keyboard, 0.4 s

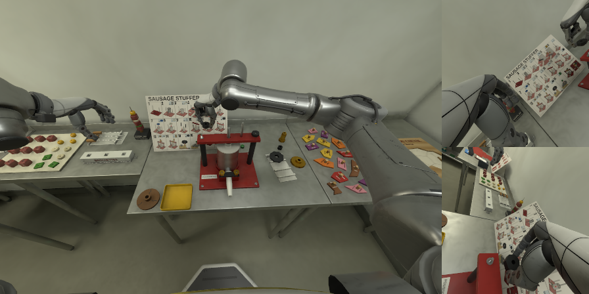R -61 384 505, 0 100 1, -85 0 53, 15, tips 15 29 134, 16 72 135, 7 48 67, -11 46 60. L -404 324 401, 4 98 17, -21 17 -96, 60, tips 12 -13 134, 25 -89 135, 7 -89 136, -11 -90 132. Base. Head -3 46. Camera 638, 0 72 69, 100 0 0

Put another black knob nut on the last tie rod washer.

R> a17 f9 s24 x15 thumb -1 1 0
